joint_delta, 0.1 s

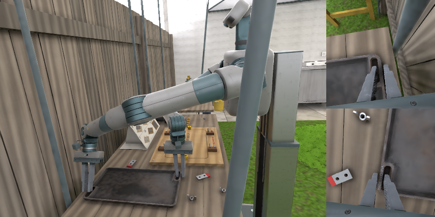R joints 64 -9 -98 99 -116 91 21, 361 191 808, 0 0 -100, 100 -2 0, 17. L joints 80 19 -110 48 77 -79 -55, 770 334 811, 1 40 -92, 100 -2 0, 17. Torso joints 752. Base. Camera 253 1014 1372, 19 -94 -27, -98 -18 -8

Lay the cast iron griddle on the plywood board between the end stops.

R491501490490489489495500 L488495501485495510496500 B500500500
